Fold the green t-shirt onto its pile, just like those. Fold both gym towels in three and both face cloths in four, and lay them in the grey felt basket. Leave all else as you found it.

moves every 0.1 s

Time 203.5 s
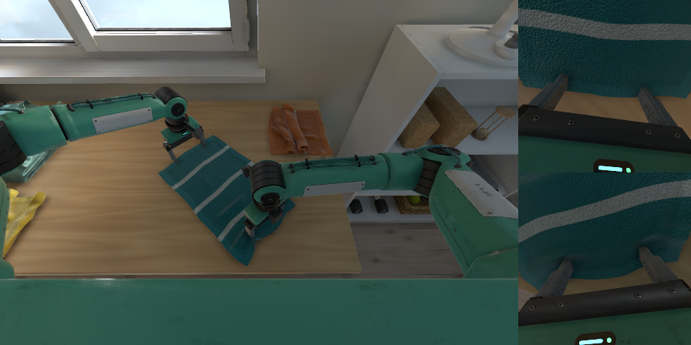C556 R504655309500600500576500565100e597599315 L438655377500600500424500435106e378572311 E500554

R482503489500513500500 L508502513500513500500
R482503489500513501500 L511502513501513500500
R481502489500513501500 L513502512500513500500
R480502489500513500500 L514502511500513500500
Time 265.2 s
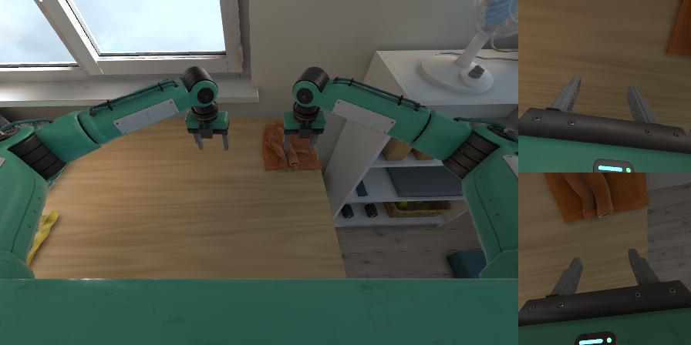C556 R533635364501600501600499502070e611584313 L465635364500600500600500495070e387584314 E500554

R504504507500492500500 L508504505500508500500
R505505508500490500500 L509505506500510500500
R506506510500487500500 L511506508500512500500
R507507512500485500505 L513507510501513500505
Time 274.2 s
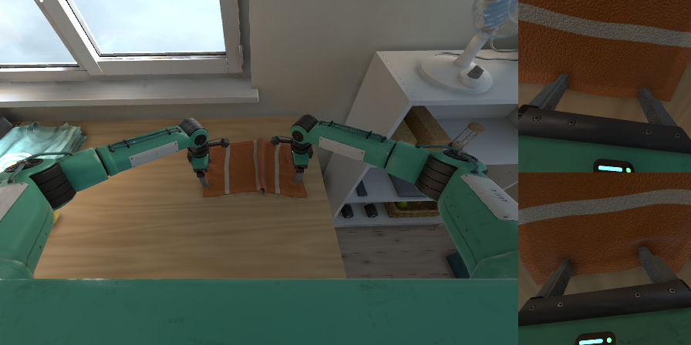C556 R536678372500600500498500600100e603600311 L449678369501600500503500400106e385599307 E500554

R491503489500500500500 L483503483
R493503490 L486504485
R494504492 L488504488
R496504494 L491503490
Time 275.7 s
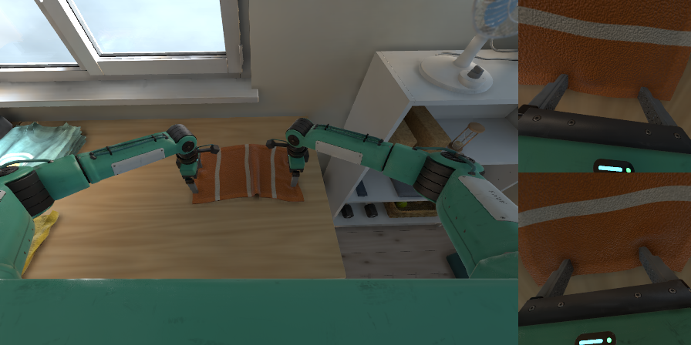C556 R533678369500600500499500600100e603601311 L441678363500600500501500400106e377598301 E500554

R500503495 L491503498501502501500
R499503494500502500500 L490503498500502501500
R499503493 L489503499500502501500
R499503492499502500500 L489503500
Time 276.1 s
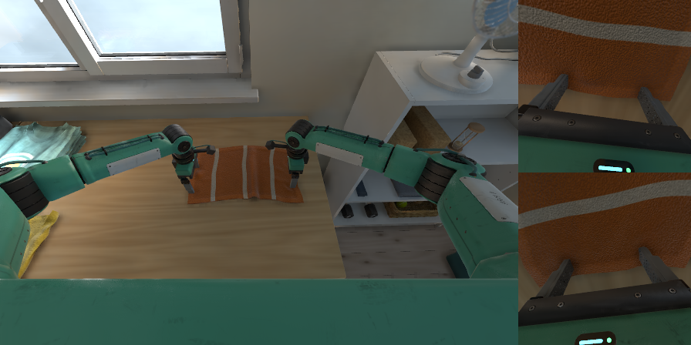C556 R532678367500600500501500600100e603601310 L438678363500600500499500400106e375597300 E500554

R499504491499503499500 L490503500500502500500
R499503490500503500500 L492503500500503500500
R498503488500504500500 L495503501501505501500
R497503485499508500500 L497502503501508501500
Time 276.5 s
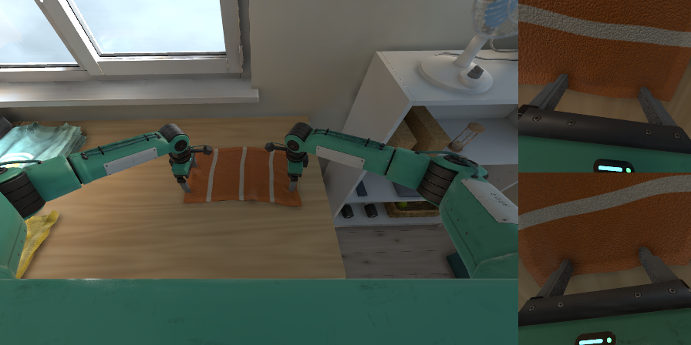C556 R531678363500600500507500600100e604602310 L436678364500600500493500400106e374596299 E500554

R496504482499511500500 L499503505500511501500
R495503480500511500500 L500503507500512500500
R494503476500511500500 L501502509501512500500
R493504474500512500500 L501502511501512500500
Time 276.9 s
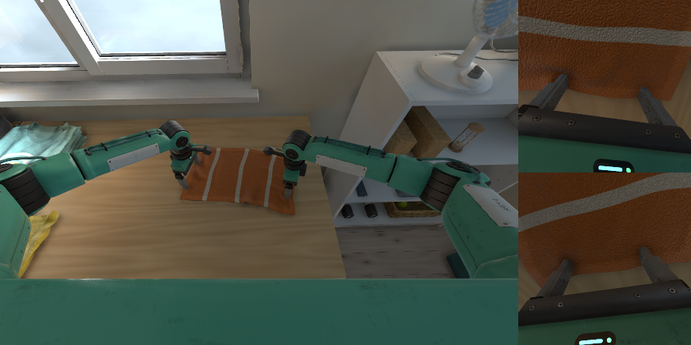C556 R529678355500600501524499597100e606604307 L436678368500600500475500403106e376596301 E500554

R492504472499512500500 L501503513500512501500
R491504471499511500500 L502503514500512501500
R490504470500511500500 L503502515501512500500
R490503469500512500500 L502502515501511500500
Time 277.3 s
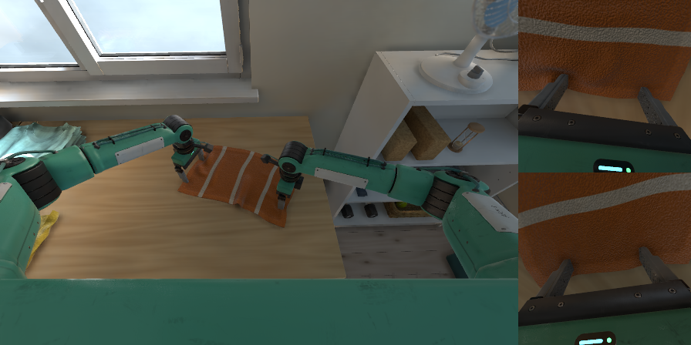C556 R525678345500600501539500592100e607608304 L436678374500600500461500408106e380595305 E500554

R489504470499512500500 L503502514500511500500
R489504470499511499500 L503502514500512500500
R488503470499511499500 L504502514501512500500
R487503471500511500500 L504502513501512500500
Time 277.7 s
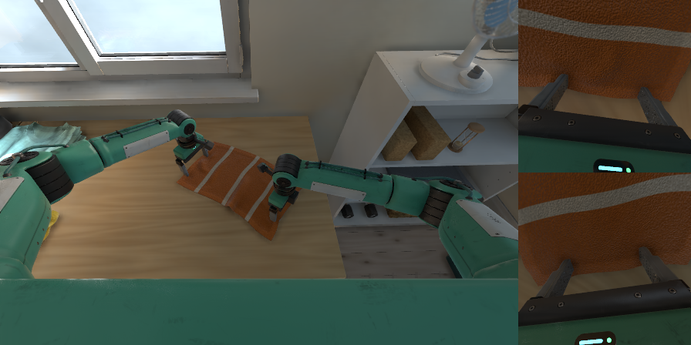C556 R519677331500600500556500583100e606613301 L438678381500600500444500417106e385595309 E500554

R487503473500512500500 L504502512500512500500
R487503475500512500500 L505502510500511500500
R487503478500512500500 L505502508501512500500
R487503480499512500500 L506502506501512500500
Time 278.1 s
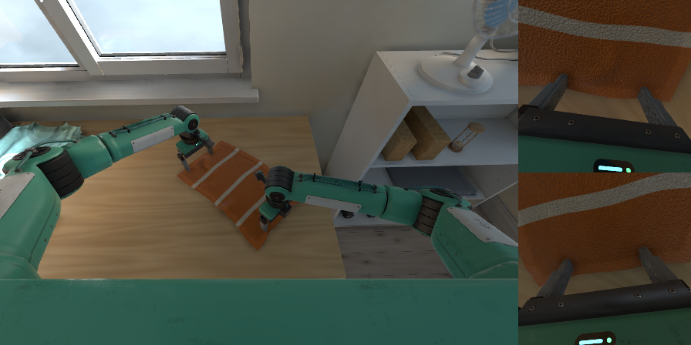C556 R513677322500600500570500571100e603618298 L440678386500600500430500428106e390595312 E500554

R486503481499512500500 L507503505500512500500
R485503481500512500500 L509502505500513500500
R484503481500512500500 L511502505501513500500
R484503482500512500500 L513503505501513500500
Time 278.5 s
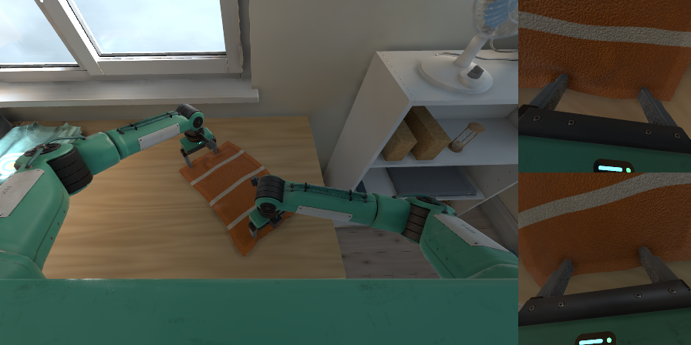C556 R507677315500600500582500557100e598624296 L444678389500600501418500443106e394595314 E500554

R483503482500512500500 L514502505500513500500
R482503482499513500500 L516502505500513500500
R481503483499513500500 L518503504500513500500
R481503484500512500500 L519503504500512500500
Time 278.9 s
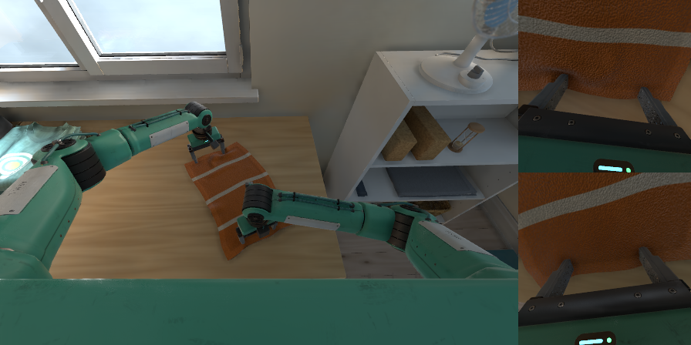C556 R499677309500600500590500543100e591629294 L450678391500600500410500457106e400595317 E500554

R480503484500512500500 L520502503500512500500
R480503485500513500500 L520502503500513500500
R480503486500512500500 L521503502500512499500
R481503487500511500500 L520502502500511499500
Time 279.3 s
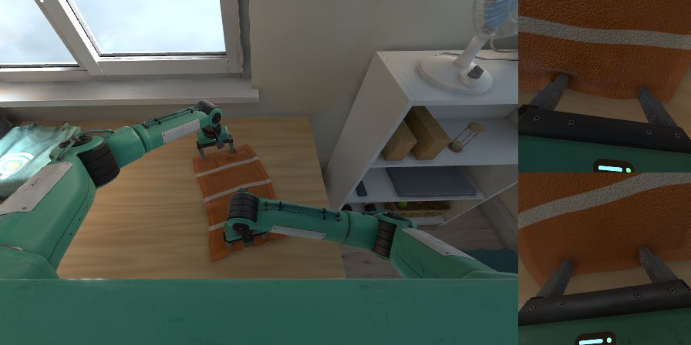C556 R489677303500600500597500523100e582635291 L459678393500600500403500476106e407595320 E500554

R482503489499510500500 L519502501500511500500
R483503490500509500500 L519503501500510500500
R485503491500509500500 L517502500500508500500
R486503492500508500500 L516502499500508500500
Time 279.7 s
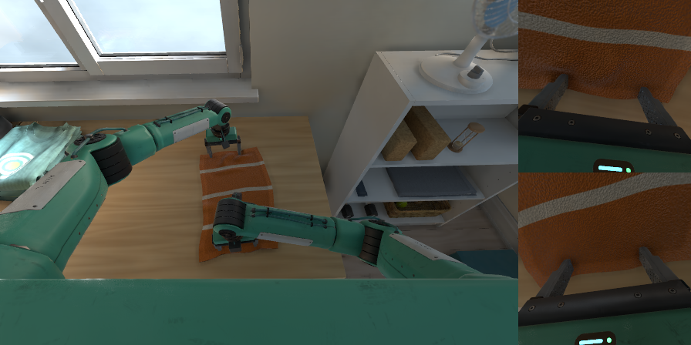C556 R482677299500600500600500510100e574638288 L466678394500600500401500490106e414595322 E500554

R488502494500506500500 L513502500500507500500
R490503494500505500500 L512502499500506500500
R492503495500505500500 L510503499500505500500
R493502496500504500500 L508502498500504500500
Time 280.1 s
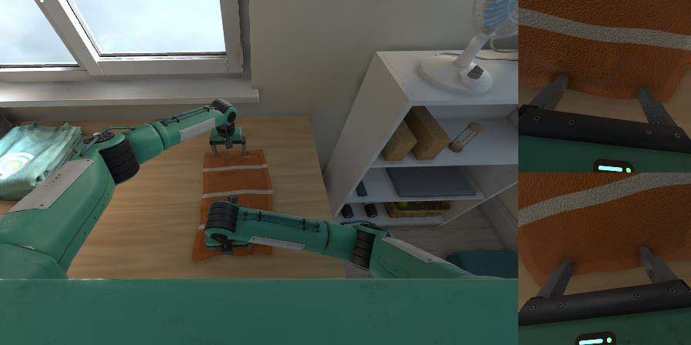C556 R478677297500600500600500502100e569640286 L471678395500600500400500498106e418596323 E500554

R495503497 L506502498
R497503498499502500500 L504503498500502500500
L503503498
hold
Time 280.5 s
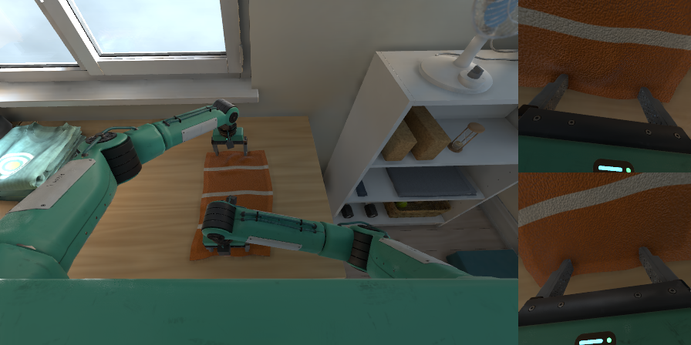C556 R477677297500600499600500500100e567640286 L472678395500600501400500500106e419596323 E500554

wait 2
R500501498 L501501498
R500500498 L501500498500500500497
R500496499 L500497498
R500492499 L500492498
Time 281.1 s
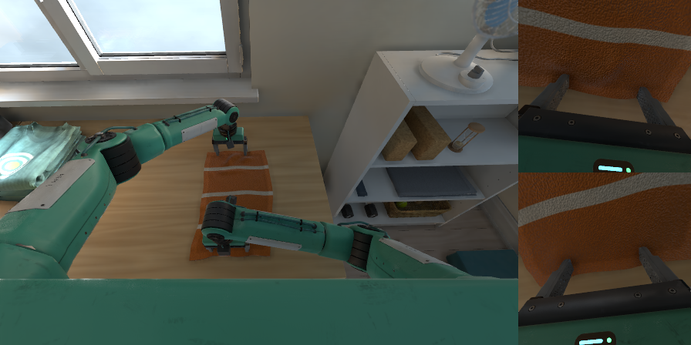C556 R477677297500600499600500500100e567640286 L472678394500600501400500500103e419595322 E500554

R500488498 L500488498
R501486498e500492512 L500485499
R501485499e501486520 L500484499
R500485500501499500500e501483522 L501484499500499500495
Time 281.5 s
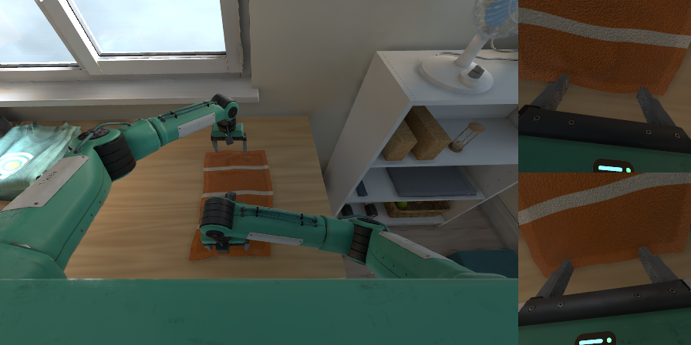C556 R477671296500600499600500500100e567637290 L472672394500600501400500500103e416593323 E500554

R501487500500495500500e502481523 L499485497500495500500
R502490499500490500497e504480523 L498487493500491500495
R504492499500487500500e505484518 L495488487500487500500
R506493499500485500493e507488513 L492488480500485500495
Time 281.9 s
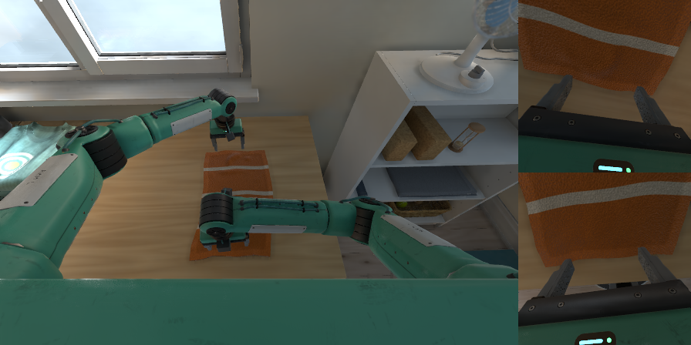C556 R478666296500600500599500513097e568629299 L471666391500600501401500487093e411591322 E500554

R508494499500484500500 L490489473500484500500
R510494500500484500494 L488490468500484500495
R511495500500484500500 L486491463500484500500
R512496500500484500494 L485492460500484499495
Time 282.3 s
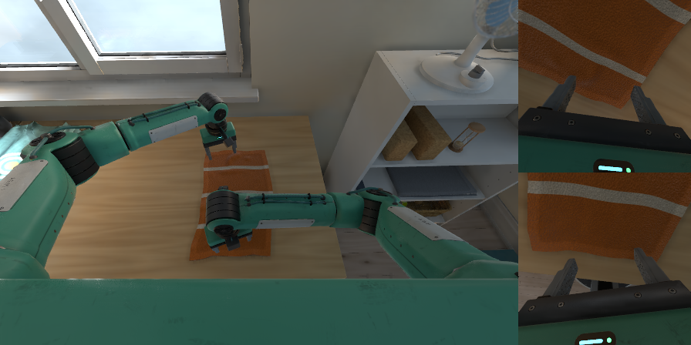C556 R482664297500600500593500537086e573625303 L465662378500600501407500463083e396591317 E500554

R513496500500484500500 L485493458499484500500e468499482
R513497500500484500494 L485494456499484500495e470498482
R513497500500484500500 L486495457499484500500
R513498500500484500496 L487497458499484500496
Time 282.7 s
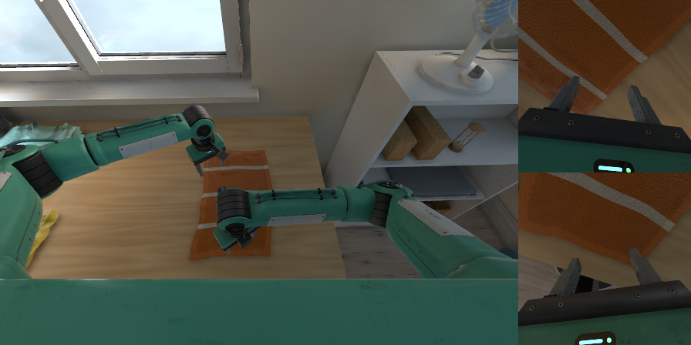C556 R487663297500600500580500559074e579621306 L458659359500600501419501441073e382591308 E500554

R512498500500485500500 L489498460499484500500
R510499500500485500495 L491499462500484500495
R510500500500485500500 L493500464500485500500
R510499500500485500496 L494500466499485500496
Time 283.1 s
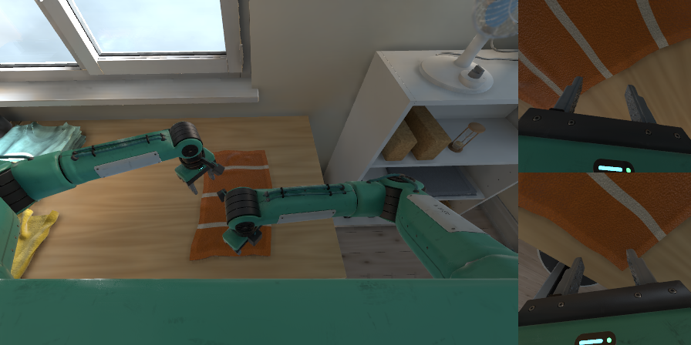C556 R492662297500600500564500577065e584617308 L454659342500600501436501423064e372592299 E500554

R509499500500485500500 L495500466499485500500
R509500500500485500496 L495500466500485500496
R509500500500485500500 L494501465500485500500
R509500499500485500495 L495501465500486500496
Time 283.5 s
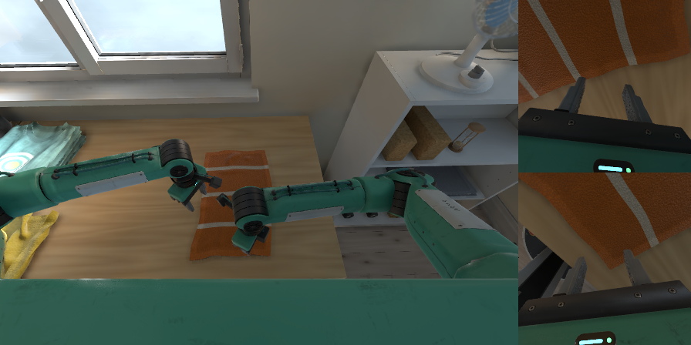C556 R495662298500600500547500588057e588613309 L451659329500600501453501412056e366594291 E500554

R509500499500485500500 L496502466500486500500
R509500500500486500497e508488505 L496503466499485500496e490501485
R509500500500486500500 L497503467499486500500e491501487
R508501500500487500497 L497504468500487500500
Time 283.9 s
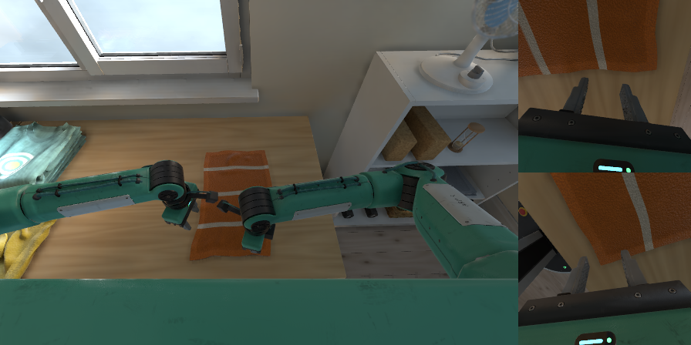C556 R499663298500600500523500597049e591609311 L449660313500600500477500403048e361595284 E500554

R507501500500488500500 L498504471500488500500
R506500499500489500500 L498503475500489500495
R506500499500491500500 L499503478500491500500
R505500500500493500497 L500503481500492500500
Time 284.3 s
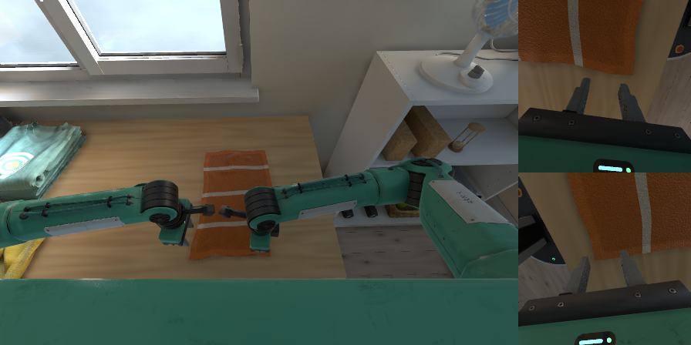C556 R502663298500600500506500600046e594606312 L448662301500600501494501400043e358597279 E500554

R504500500500494500500 L500503485500494500500
R503500500501495500500 L500502488500495500500
R502500499501497500500 L501501492
R501500499500498500500 L501500495500498500500
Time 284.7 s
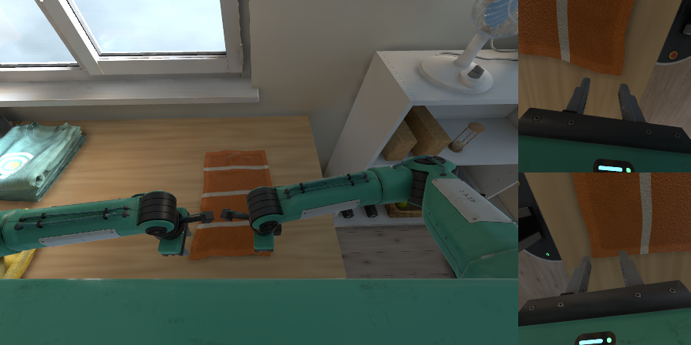C556 R503663298500600500499500600043e595605312 L447663296500600501501501400043e357598276 E500554

hold
L500500499
hold
hold
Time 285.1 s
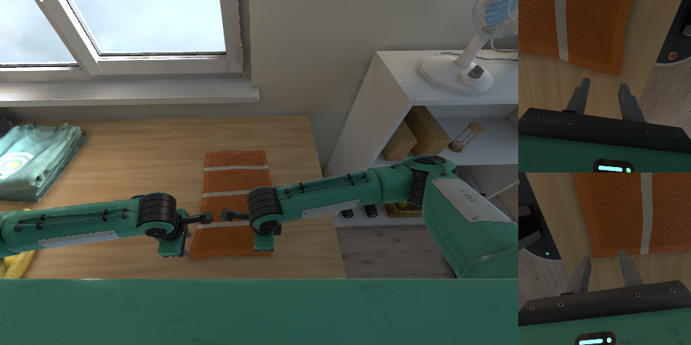C556 R503663298500600500498500600043e595605312 L447664296500600501503501400043e357598276 E500554

L501499499
hold
R502500499 L502499500
L503500501
R502500500 L503500501
hold
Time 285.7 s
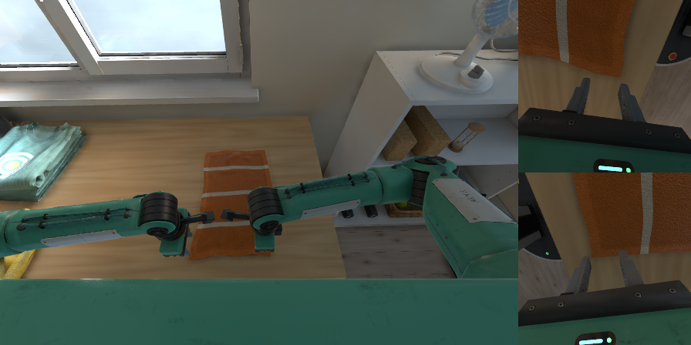C556 R504664298500600500498500600043e595605312 L448664296500600501502501400043e358599276 E500554

hold
R501501499 L501501499
R503510498 L502509499
R505519498 L504518498499501500500
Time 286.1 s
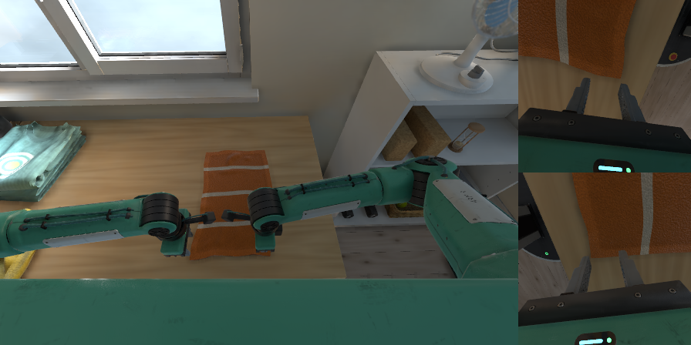C556 R504665299500600500498500600043e596606312 L448665296500600501502501400043e358600276 E500554

R506522499 L505522497
R505520499 L505521498
R504513499 L504512498
hold
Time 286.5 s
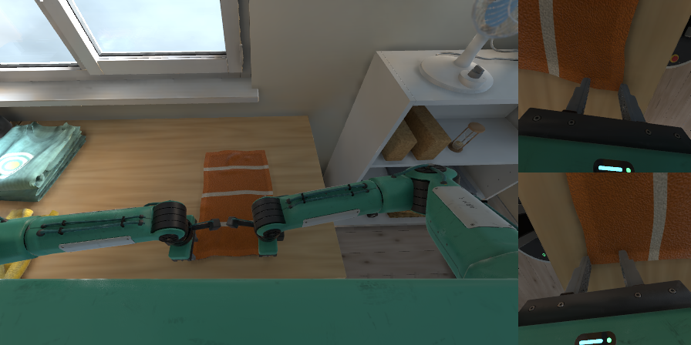C556 R506674298500600500498500600043e597609309 L450674296500600500502500400043e361604276 E500554

L500500499
hold
hold
hold
R500501499 L501500499
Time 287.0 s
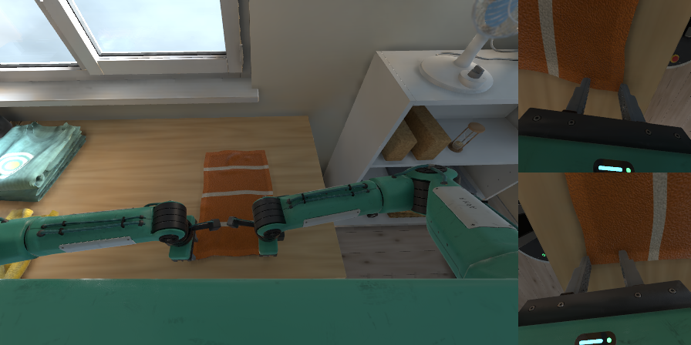C556 R506674298500600500498500600043e598609309 L450674296500600500502500400043e361604276 E500554

R500505499500501499500 L501503499500499501500
R501507500 L501507499
R501508500500500500500 L501508499
R501507499 L501507499
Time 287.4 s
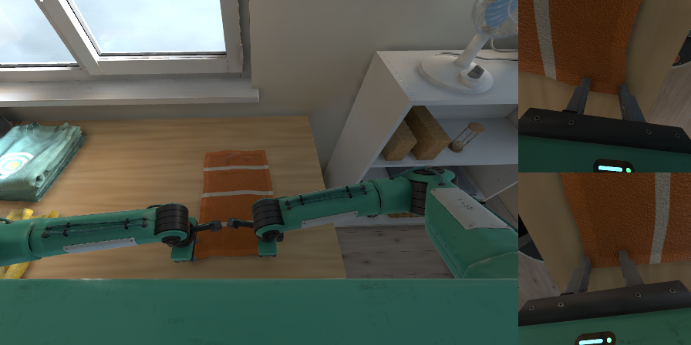C556 R506677298501600500498500600043e597610308 L450677295499600499503499400043e362605276 E500554

R501506499 L501505499501500500497
L501505499
L501504500
R501503499 L501503500
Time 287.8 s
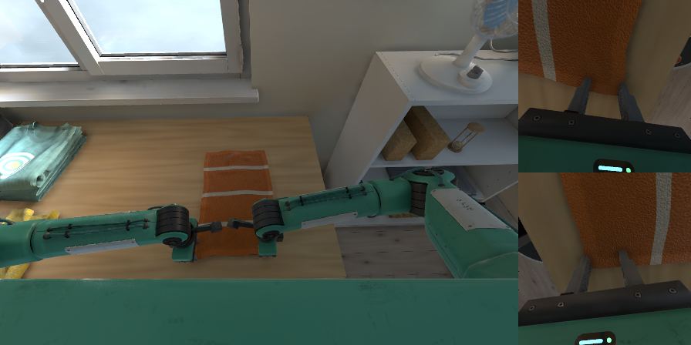C555 R506678299500600500498500600043e597610309 L450678296499600500502501400041e362606276 E500554

L501502500
hold
R501502499 L501502499500500499503
R501502500500500500490 L501501500500500499492
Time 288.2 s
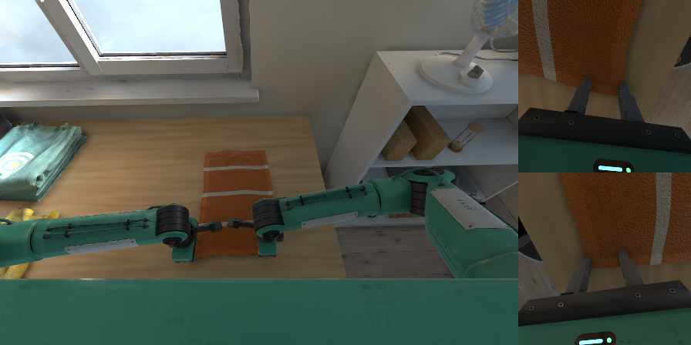C556 R506677299500600500498500600043e597610308 L450678296500600500503500400043e361606276 E500554

R501502501500500500490 L500502502500500500490
R501502502500500500490 L500502503500500501492
R500502503500500500494 L500501503
R500502503500500500490 L500501504500500500490
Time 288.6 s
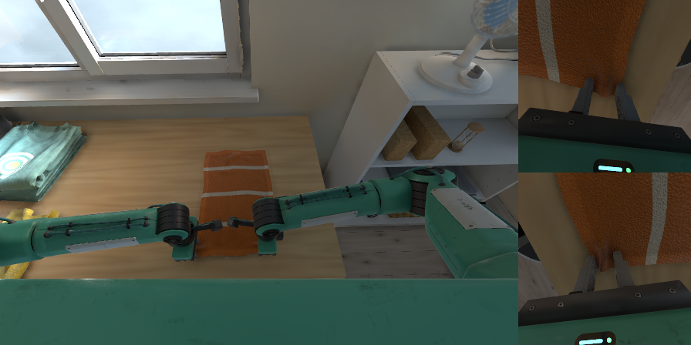C556 R506677300500600500498500600027e597610309 L450678297499600500502500400033e362606277 E500554

R501502503 L500502504
R501502503500500500492 L500502504
R501502504 L500502503500500500490
R500502504500500500494 L500501504500500500490
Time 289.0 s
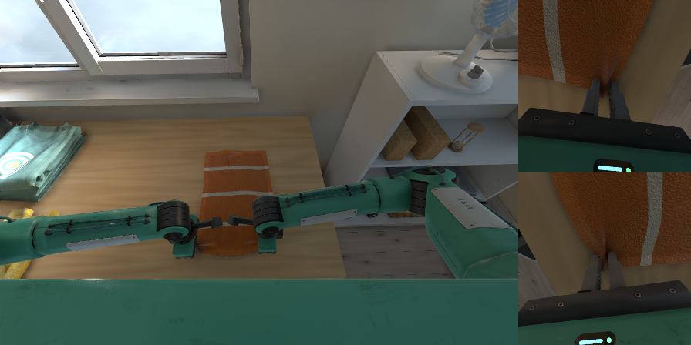C556 R506677301500600500498500600012e597610309 L450678298500600500502500400015e362605277 E500554

R500502505500500500494 L500501505500500500493
R501502505 L500502505500500500493
L500502502
hold
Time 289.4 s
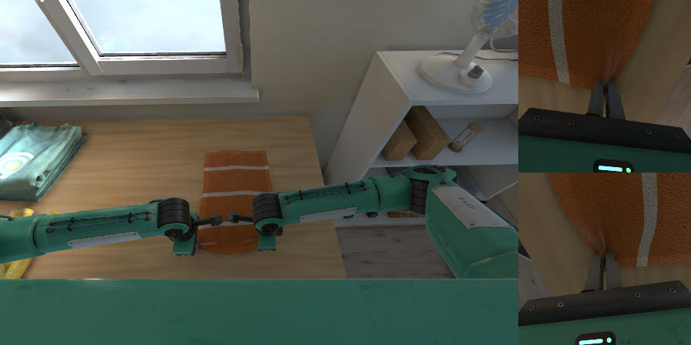C556 R506677303500600500498500600006e597609309 L450678300500600500502500400005e362605277 E500554

R501503500500500500490
hold
hold
R501500500499500500500 L500500501
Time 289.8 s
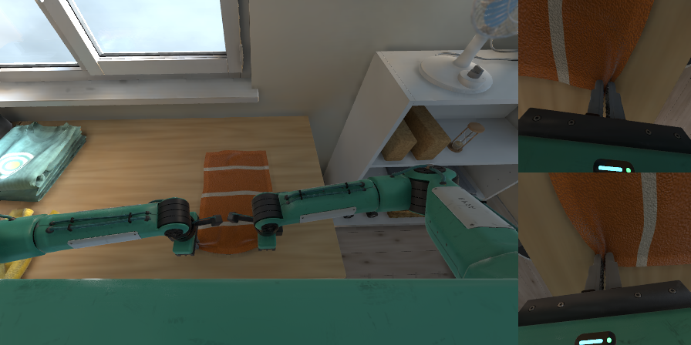C556 R506677303500600500498500600005e597609309 L450678300500600500502500400005e362605277 E500554

R501497502498500500500 L500496502498500501490
R501492504496500500500 L500491504496500500500
R502485507495500500500 L500485507495500500500
R501479512493500500500 L500479511493500500500
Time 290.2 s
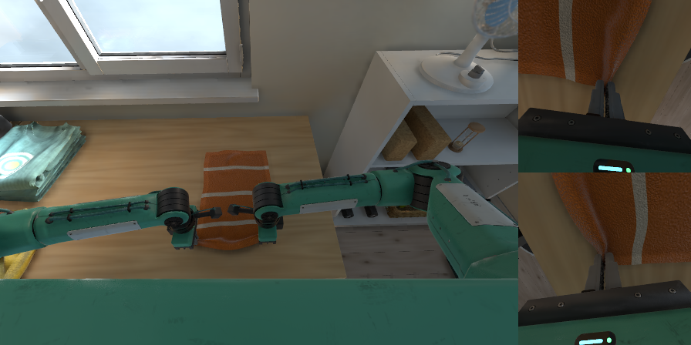C556 R506672306500600494498506600004e598607310 L450673303500600493502493400004e362604279 E500554

R501476516491500500500 L501475516491500500500
R501475521490500500500 L501475522490500500500
R501477525490500500500 L501477526490500500500
R501481528489500500500 L501481529490500500500
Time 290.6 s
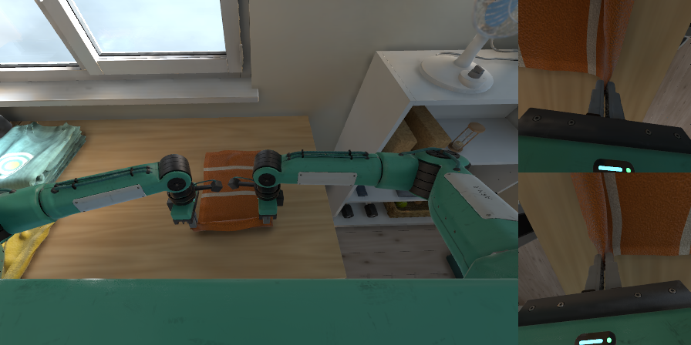C556 R506662316500598478498522598004e598601313 L450663313500598479502479402004e365600287 E500554

R501485530489500499500 L500485531490500500500
R501490532490500499500 L501489532489500500500
R502495533490500500500 L501494532489500500500
R502500533490500500500 L501500532490500500500
